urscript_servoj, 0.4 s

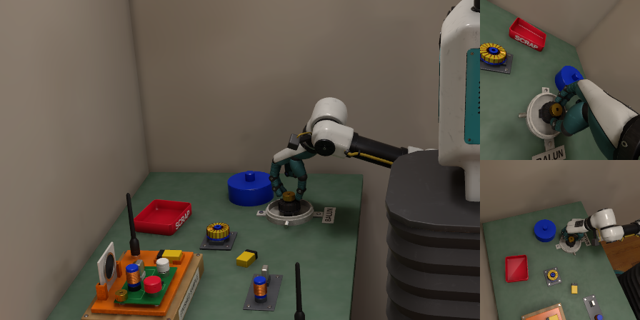R joints -6 18 118 -2 -79 35, 402 -343 57, 1 1 -100, 89 -46 0, 34, tips 15 22 124, 24 72 126, 6 71 125, -10 40 66, -22 39 60. Torso joints 397. Base. Camera 65 1303 827, 24 -89 -38, -97 -24 -6
servoj([-0.0982, 0.3186, 2.0586, -0.0304, -1.3873, 0.6103])
rq_move(164)
set_thumb([0.015, 0.022, 0.124])
set_index([0.024, 0.072, 0.126])
set_middle([0.006, 0.071, 0.125])
set_ring([-0.010, 0.040, 0.066])
set_little([-0.022, 0.039, 0.060])
set_torso([0.397])
set_base([0.000, 0.000, 0.0000])

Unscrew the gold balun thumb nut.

servoj([0.1223, 0.0345, 1.8009, -0.5993, -1.7067, 1.1912])
rq_move(165)
set_middle([0.007, 0.072, 0.125])
set_little([-0.021, 0.039, 0.059])
set_base([0.000, 0.000, -0.0001])
